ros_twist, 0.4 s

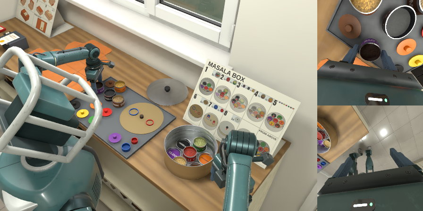R 442 -237 290, 0 0 -100, 0 -100 0, 110. L 326 655 40, 0 0 -100, -61 -79 0, 66. Base. Camera 86 -553 1035, 31 65 -69, 90 -43 0

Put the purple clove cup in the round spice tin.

right_twist: {linear: {x: 0.000, y: 0.000, z: 0.000}, angular: {x: 0.00, y: 0.00, z: 0.00}}
right_gripper: {position: 0.110}
left_twist: {linear: {x: 0.000, y: 0.000, z: -0.009}, angular: {x: 0.00, y: 0.00, z: 0.00}}
left_gripper: {position: 0.051}
cmd_vel: {linear: {x: 0.000, y: 0.000}, angular: {z: 0.000}}
